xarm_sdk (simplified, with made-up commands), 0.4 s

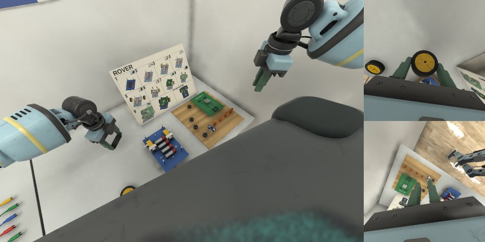R 355 -438 1066, 0 0 -100, -84 55 0, 19. L 531 95 839, -8 -12 -99, 78 -62 1, 64. Base. Camera 143 -34 1371, 52 -27 -81, -46 -89 0
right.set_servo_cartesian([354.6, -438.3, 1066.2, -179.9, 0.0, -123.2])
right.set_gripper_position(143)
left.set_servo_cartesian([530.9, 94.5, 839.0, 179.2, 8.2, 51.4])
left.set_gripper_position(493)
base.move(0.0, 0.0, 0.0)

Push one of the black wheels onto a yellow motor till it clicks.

right.set_servo_cartesian([354.5, -438.1, 1066.4, -179.8, 0.0, -123.2])
left.set_servo_cartesian([478.8, 43.5, 856.5, 179.6, 31.6, 87.8])
left.set_gripper_position(419)
base.move(0.0, -0.1, 0.0)
